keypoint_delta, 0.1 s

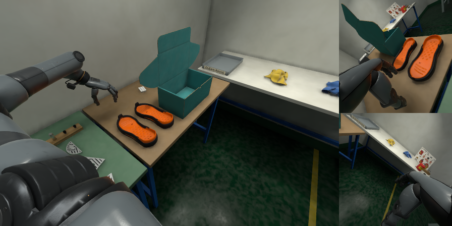R 497 376 157, 0 100 0, 67 0 74, 96, tips 17 -13 122, 29 106 123, 6 107 125, -18 107 121. L -326 452 597, 0 100 0, -90 0 -43, 68, tips 17 -5 124, 27 -89 125, 6 -89 125, -16 -89 121. Base. Head 42 42. Camera 585, 0 67 74, 100 0 0

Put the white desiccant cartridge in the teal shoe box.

R501501502499499499499499499 L499501501504501501496501497t500500500i500500500m500499500r500500500 B554501518
